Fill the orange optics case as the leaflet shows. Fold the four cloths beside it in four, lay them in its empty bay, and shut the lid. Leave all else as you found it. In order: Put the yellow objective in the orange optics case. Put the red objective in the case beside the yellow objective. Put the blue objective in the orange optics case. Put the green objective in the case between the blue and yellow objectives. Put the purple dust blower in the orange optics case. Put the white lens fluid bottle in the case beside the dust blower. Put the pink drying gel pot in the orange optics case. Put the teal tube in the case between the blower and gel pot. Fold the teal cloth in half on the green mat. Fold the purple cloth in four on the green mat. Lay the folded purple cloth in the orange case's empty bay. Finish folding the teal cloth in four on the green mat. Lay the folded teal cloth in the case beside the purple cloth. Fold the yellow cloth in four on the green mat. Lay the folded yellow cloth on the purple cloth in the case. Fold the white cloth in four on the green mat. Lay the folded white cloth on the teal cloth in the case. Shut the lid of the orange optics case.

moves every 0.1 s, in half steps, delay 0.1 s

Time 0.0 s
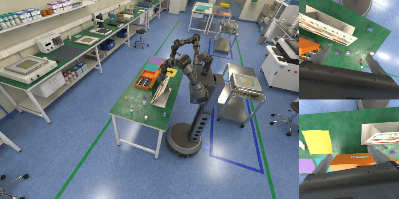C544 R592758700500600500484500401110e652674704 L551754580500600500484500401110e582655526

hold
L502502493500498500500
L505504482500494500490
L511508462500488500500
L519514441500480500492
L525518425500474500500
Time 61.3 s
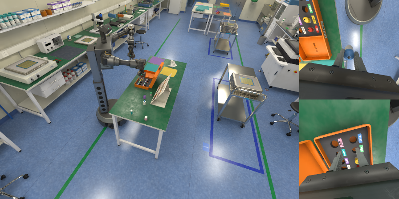C544 R488819673501600500405501532040e483724621 L447788745500600500419500559029e445685797

R484498400
R488496402e486490406
R499496402e482484407
R515498404e479486416
R537500414e480488431
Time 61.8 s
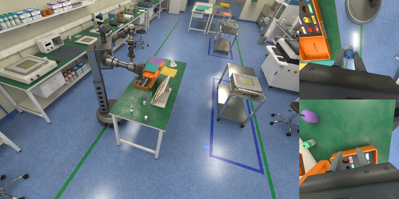C544 R486818647500600500405500532043e480722596 L447787745500600500419500559029e445685797

R558500424
R574502439
R584504452
R591504459
R590506465
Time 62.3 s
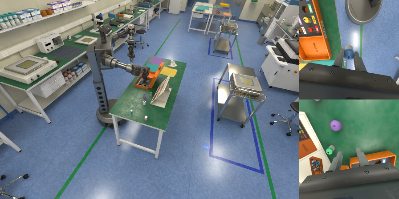C544 R504819630500600500405500532043e477720584 L447788745500600500419500559029e445685797

R586522472
R577540483
R554558493
R531568504
R513562505e501538537
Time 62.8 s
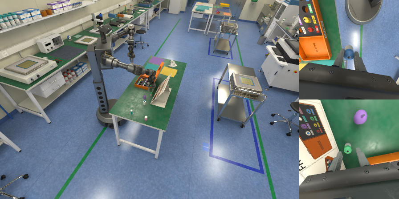C544 R523828625499600500405499533043e479726594 L447788745500600500419500559029e445685797

R503548503
R499534501
R499522501
hold
hold
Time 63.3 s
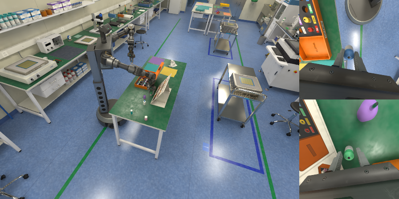C544 R524838625500600500405500533043e479734601 L447788745500600500419500559029e445685797

hold
L503504489500498500500
L511508476
L520516457500494500500
L531522439500492500500
R500502500 L537528425500490500500
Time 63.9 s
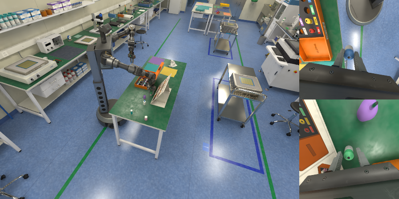C544 R524838625500600500405500533043e479734601 L449790741500600500418500557029e448687792

L540532417500488500500
L540532417499488499500e536530415
L540532417499488499500e530528415
L540530419499488499500
L540532417501488499500
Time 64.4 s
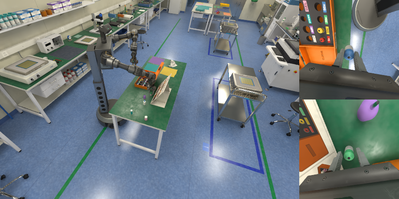C544 R524839625500600500405500533043e479734601 L460798719500600500412500548029e459695770

L541532418501490499500
L540532417499490499500
L541530418499488499500
L540532419499488499500
L540534419499490499500
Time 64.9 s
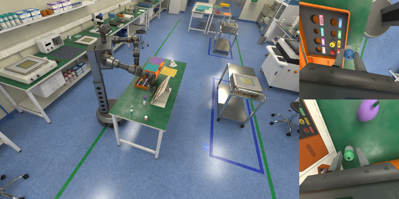C544 R524839625500600500405500533043e479734601 L471807697499600500408499538029e463705748

L541538421500490497500
L538544424
L532552432e482560421
L521550455e485562446
L511544482e490554474
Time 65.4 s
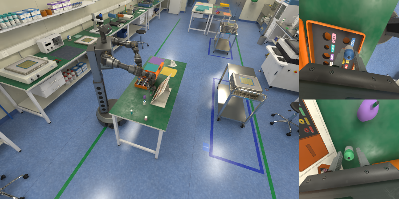C544 R524839625500600500405500533043e479734601 L481819676500600500405500532029e460718725

L506532497e493538493
L501520501e496522498
Le499510501
hold
hold
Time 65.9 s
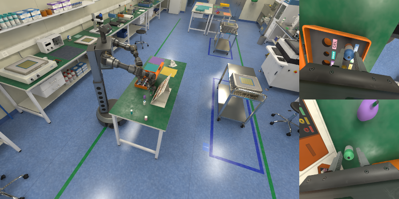C544 R524838625500600500405500533043e479734601 L482826674500600500405500532029e458726721

L500500503
hold
hold
hold
L499498501
